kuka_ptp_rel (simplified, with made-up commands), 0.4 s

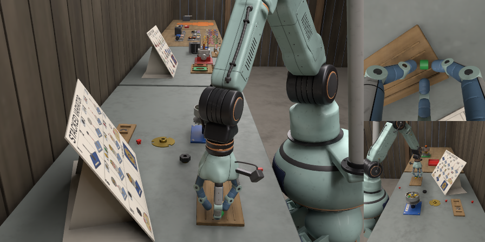R joints -51 24 114 -14 37 33, 257 347 32, 0 0 -100, 88 48 0, 28, tips 0 -22 146, 19 11 146, -19 11 146. Torso joints 192. Base. Camera 306 1012 512, 5 -93 -37, -100 -5 0

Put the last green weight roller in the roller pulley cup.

PTP_REL {A1 0.03, A2 0.33, A3 -0.04, A4 -0.09, A5 -0.27, A6 0.08}
GRIP(12.5)
SET_thumb({thumb_x 0.0, thumb_y 10.9, thumb_z 0.0})
SET_index({index_x -9.1, index_y -5.0, index_z 0.0})
SET_middle({middle_x 10.1, middle_y -6.0, middle_z 0.0})
